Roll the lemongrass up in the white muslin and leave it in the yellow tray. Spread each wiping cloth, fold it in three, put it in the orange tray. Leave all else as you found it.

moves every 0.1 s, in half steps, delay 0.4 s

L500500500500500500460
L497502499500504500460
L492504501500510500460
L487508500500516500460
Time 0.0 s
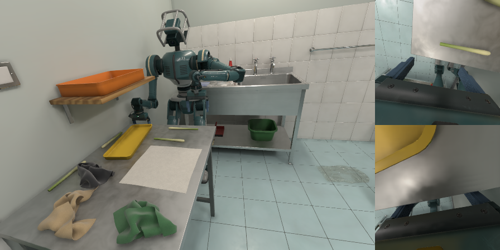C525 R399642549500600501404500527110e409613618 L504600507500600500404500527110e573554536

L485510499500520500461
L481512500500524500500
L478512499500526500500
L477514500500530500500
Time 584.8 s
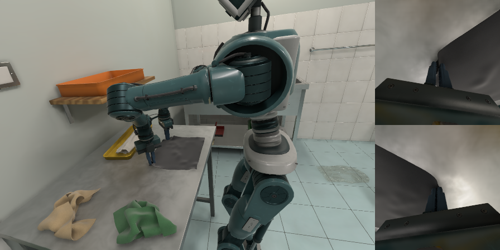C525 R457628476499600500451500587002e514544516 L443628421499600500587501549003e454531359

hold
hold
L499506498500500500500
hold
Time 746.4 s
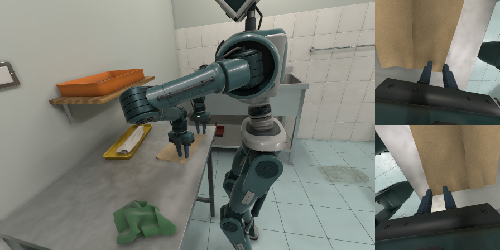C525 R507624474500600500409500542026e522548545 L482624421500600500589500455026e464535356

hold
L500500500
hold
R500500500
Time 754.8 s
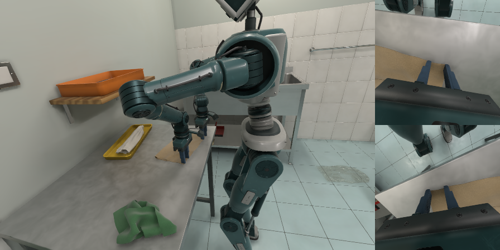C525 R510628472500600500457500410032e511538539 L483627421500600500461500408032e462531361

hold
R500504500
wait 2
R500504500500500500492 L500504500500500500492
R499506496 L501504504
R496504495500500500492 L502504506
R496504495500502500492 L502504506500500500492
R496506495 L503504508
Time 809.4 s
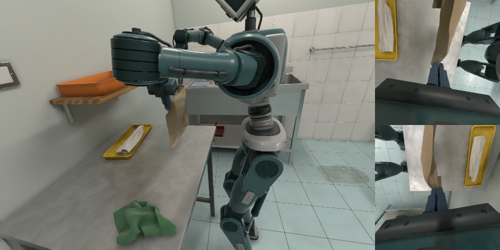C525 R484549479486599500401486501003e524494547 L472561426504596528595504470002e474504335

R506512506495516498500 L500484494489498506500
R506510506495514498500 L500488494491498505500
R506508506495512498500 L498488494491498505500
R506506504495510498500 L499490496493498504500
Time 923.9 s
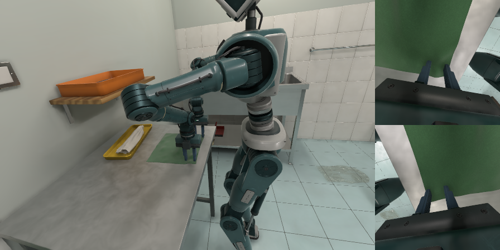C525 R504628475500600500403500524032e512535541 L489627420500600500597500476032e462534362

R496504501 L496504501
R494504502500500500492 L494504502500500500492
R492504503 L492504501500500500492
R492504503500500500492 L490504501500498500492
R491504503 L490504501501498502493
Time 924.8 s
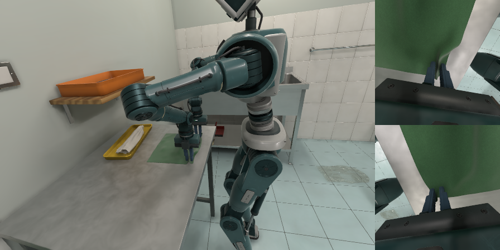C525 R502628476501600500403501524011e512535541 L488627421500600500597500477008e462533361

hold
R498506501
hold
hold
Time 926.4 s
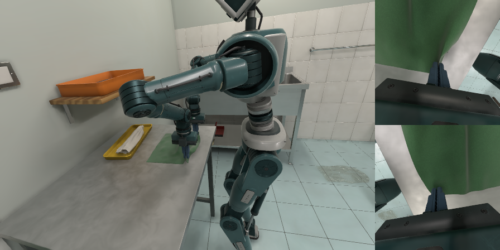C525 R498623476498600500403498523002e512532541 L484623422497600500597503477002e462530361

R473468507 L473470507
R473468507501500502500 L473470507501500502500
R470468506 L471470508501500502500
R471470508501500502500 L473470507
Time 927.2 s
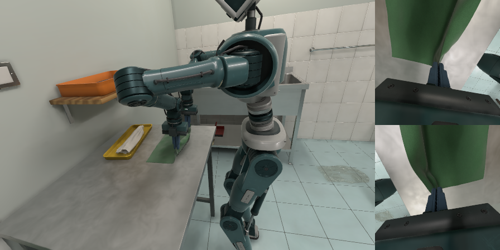C525 R487610479494600501403494523002e512523543 L473610425494600502597506477002e462521358

R469470508 L469472508e501480504
R469470508 L469472508e501476502
R469474508 L469474508
R467482507 L467482507
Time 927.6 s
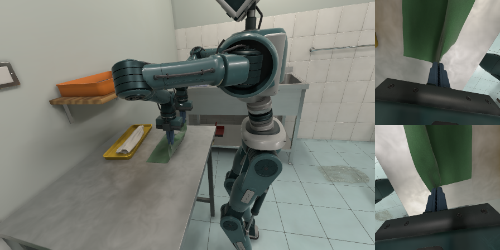C525 R480604480494600501403494523002e512518543 L467604426493600502597507477002e463517357

R465492508499500498500 L465494508499500498500
R463502509499500496500 L463502510499500496500
R463510510498500494500 L465510510498500494500
R463514510498500494500 L467516507498500494500
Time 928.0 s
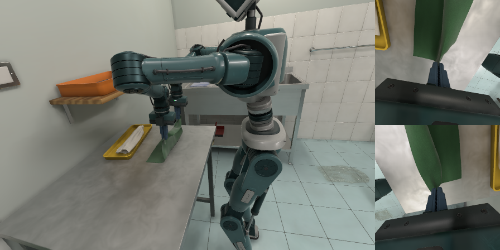C525 R473599482494600501403494523002e512516542 L460599428494600502597507477002e463513357

R465516510498500494500 L468518507498500494500
R470518506498498494500 L471516508500500494500
R475516507499500496500 L475516507
R479514505499500496500 L479514505499500496500
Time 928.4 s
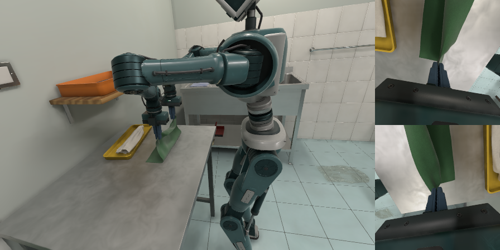C525 R465600484498600500403498523002e510518540 L452600429498600500597503477002e462515360

R480512505e490504489 L482512504
R482510504499500498500 L485510505499500498500
R486506503499500498500 L489508504499500498500
R494504502 L494504502
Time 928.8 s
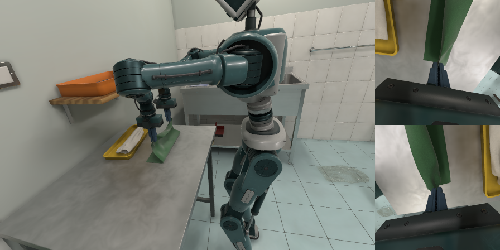C525 R460603485502600499403502523002e507521537 L447604431501600500597499477002e461519363

hold
hold
hold
hold
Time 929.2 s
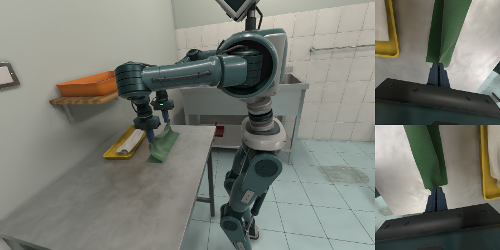C525 R457605486503600499403504522002e506522535 L444605431503600499597497477002e461520365

R496504501 L494504500499500498500
R490508501 L490508501
R486512503499500498500 L486512503
R484516503 L482514504
R482518504 L480514505501500497500e498504513
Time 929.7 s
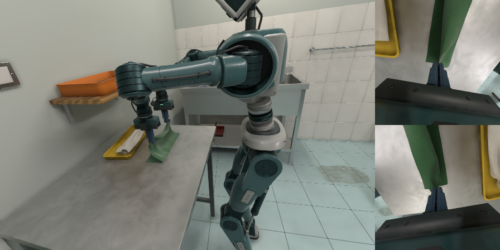C525 R457605486503600499403503523002e506522535 L444606431503600499597497477002e460520365

R479518505500502500500 L479516505e498508518
R479518505501502497500 L479518505
R480518503 L480520505499500498500
R482520504499500498500 L480520503
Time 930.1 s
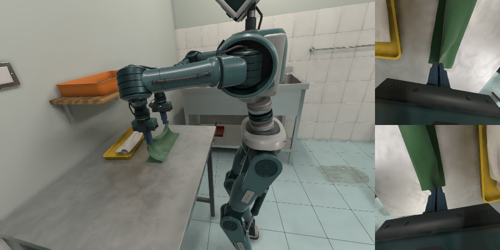C525 R453609487504600499403504523002e504525533 L441608432505600499597495477002e460522367

R485522505 L484520503
R487524505 L487522505499500498500
R486524503500500500500 L487522505
R490522501 L490522501500500500500
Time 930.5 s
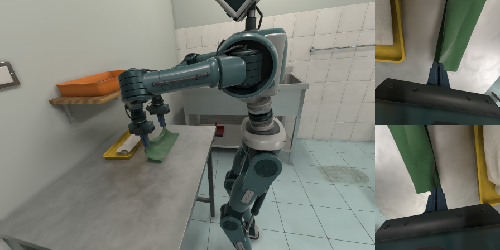C525 R449613488506600499403506523002e502528529 L436613433506600499597494477002e460525371

R496520501 L494520502
R500516500501500502500 L500516500501500502500
R502512499 L502512499
R502506499 L501506497501500502500
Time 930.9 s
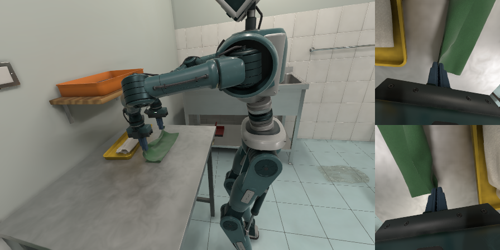C525 R446618488506600498403507523002e501532527 L433617434507600499597493477002e460529374

hold
L500500500
hold
hold
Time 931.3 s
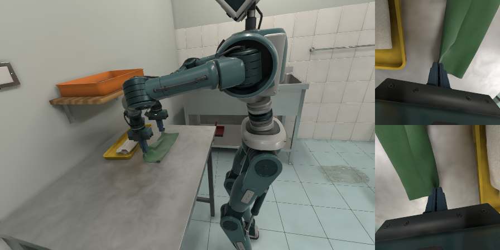C525 R447620488506600499403506523002e501533526 L434620434506600499597494477002e460531374

hold
R504500499 L504500499
R508498497 L508498499
R512498498501500502500 L509498497
R516498497 L513498495498500501500
R520500495500498500500e500490506 L518500496497500499500
R520500495499498496500 L518502496499500496500
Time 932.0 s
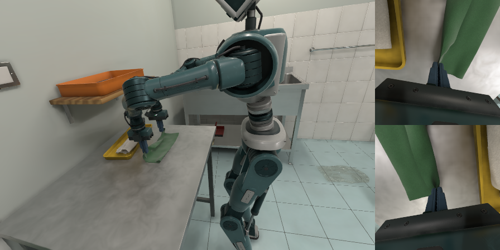C525 R447620488506600499403506523002e501533527 L434620433506600499597494477002e460530373

R520502495498500494500 L518504496500500494500
R521504493498500494500 L518506496497500492500
R521506495500500494500 L516506497497500492500e501500502
R518508496499500492500 L511506496497500492500e500500506
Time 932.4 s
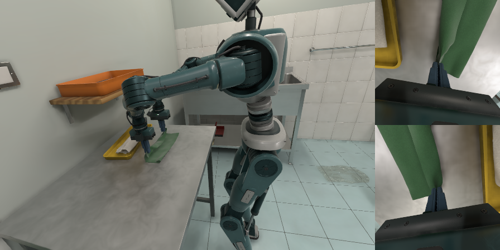C525 R451620487505600499403505523002e502531529 L437620433506600498597494477002e460530372

R513508495497500492500 L509506497500500494500
R509508497497500492500 L508510497500500494500
R506510500498500494500 L506510498498500494500
R502510499499500496500 L503510501
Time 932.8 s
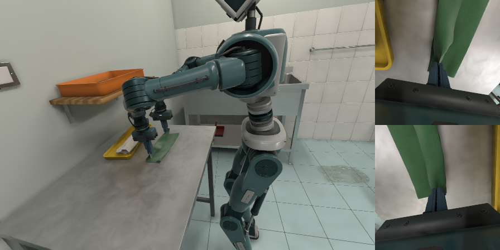C525 R455621486509600498403510523002e503532529 L441621432511599497597489477002e460530372

R500510500 L499510503
R498508501 L496508501
R498506501
hold
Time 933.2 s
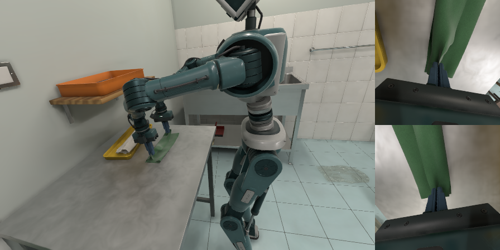C525 R457623486514599497404515523002e502534528 L442623431515599496596484477002e460532373

hold
hold
R502500499500498500540 L504500499500500500540
R506498498 L506500498
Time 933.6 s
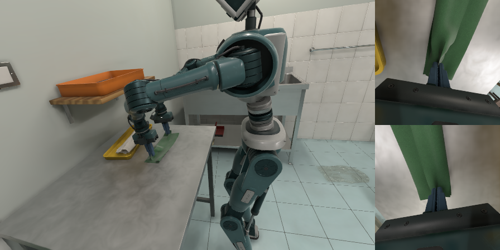C525 R457624486515599496404515523002e502535528 L442624432515599496596484477002e460533374

R508498497 L508500497
R509500497 L509498497
R511500496 L511498496
R513498495 L513498495
R514496497 L514498497501500502500
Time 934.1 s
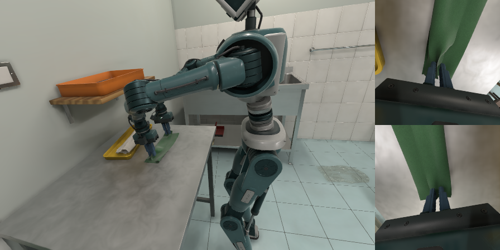C525 R457624485515599497404515522018e503535528 L442624432515599496596485477020e460533373

R514494497501500502500 L512494498501500504500
R509490497503500508500 L509488497502500506500
R508486497503500509500 L508484497503500509500
R504482499501500510500 L504480499504500511500
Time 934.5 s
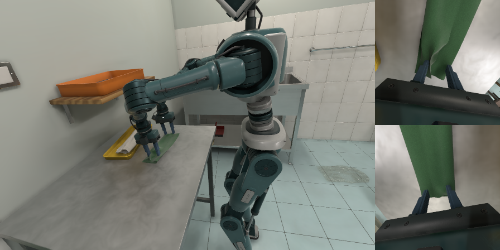C525 R460624485514599497404515522042e503534530 L445624431515599496596485477042e460532371

R502480499501500510500 L503478501503500509500
R500480500503500509500 L501480502501500510500e499476492
R498480501503500509500 L500482500501500510500e499478496
R498484501503500508500 L497484499501500508500
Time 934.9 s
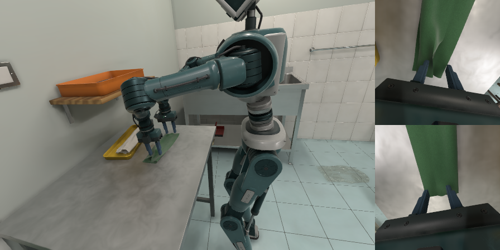C525 R462621484509600498403509522042e505531533 L447621430509600498597491477042e461529368

R498490501502500506500 L498488501501500504500
L500496500501500502500
R500498500
L500500500
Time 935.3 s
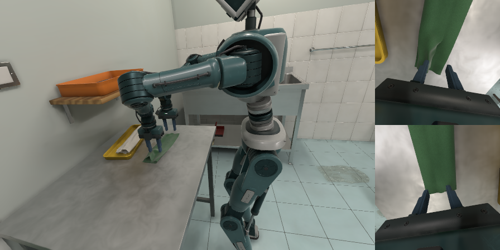C525 R462617484502600500403502522042e506528535 L447617430502600499597498477042e460524366

hold
R500500500500500500524 L500500500500502500524
R500500500500494500500 L500500500500508500500
R500502500500486500500e497496497 L498500501500514500500
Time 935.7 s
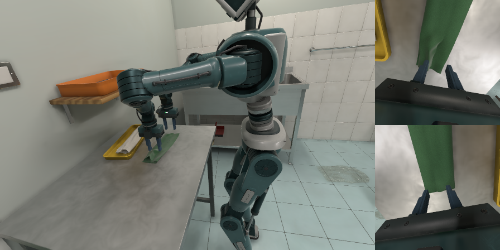C525 R462616484500600500402500522042e506527535 L447616430500600500597500477042e460524366

R500502500498480501500 L497500499500520500500
R498500501498476501500 L496500499502524499500
R498500501500472500500 L496500499503528501500
R500500500501468502500 L496500499501532502500
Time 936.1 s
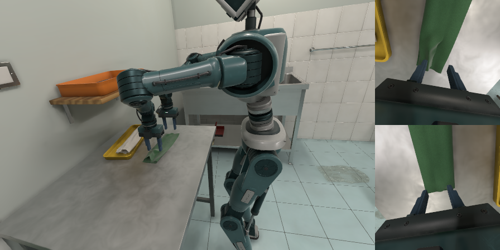C525 R462616484500600500402500519056e506527535 L447616430500600500596500473059e460524366

R500500500501464502500 L497500497500536500500
R498500501499462503500 L495500498500538500500e500496500
R498500501498462501500 L495500498503540501500
R500502500500462500500 L494500500503540501500
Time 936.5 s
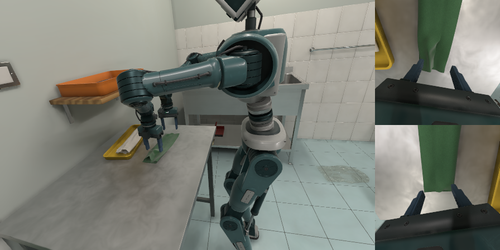C525 R461616484500600500400500500066e506527535 L446616430500600501590501456066e461524365

R500502500501462502500 L495500498500538500500
R500500500499462503500e501496502 L495500498500538500500
R500500500499462503500 L495500498501540502500e501496496
R498500501501462502500 L495500498503540501500
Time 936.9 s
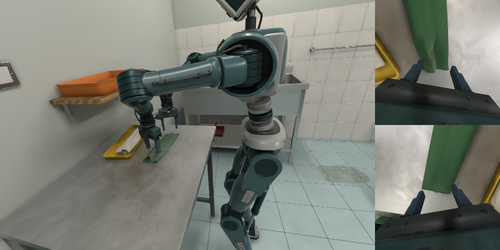C525 R461616484499600498404499472066e506527536 L445616430500600502573502432066e461524364

R498500501501462502500 L496500499503540501500
R497500499500462500500 L494500500500540500500
R500500500498462501500 L494500500500538500500
R500500500499462503500e500496500 L496500499503538501500e499496498
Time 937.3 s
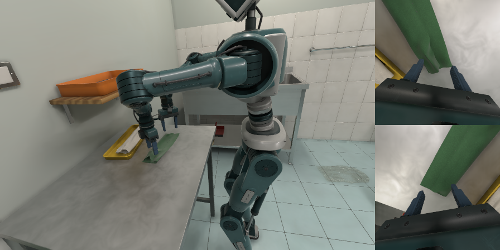C525 R461617484498600498416497446066e506526536 L444616429500600503550502413066e461524364

R500502500499462503500 L497500497503540501500
R499500498501462502500 L495500498501540502500
R498500501500464500500 L495500498500536500500
R498500501500468500500 L496500499500532500500
